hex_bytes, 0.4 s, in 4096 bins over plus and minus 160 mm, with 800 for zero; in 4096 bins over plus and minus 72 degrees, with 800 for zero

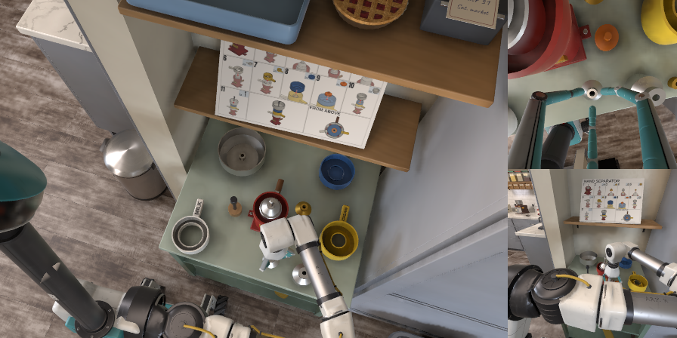R 57 1421 267, 0 100 0, 46 0 -89, 38, tips 0 -25 200, 22 13 199, -22 13 199. Base. Camera 1474, 0 93 38, 100 0 0

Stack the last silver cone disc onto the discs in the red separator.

7F880285E800800800C86800800800800800800800800800800800800
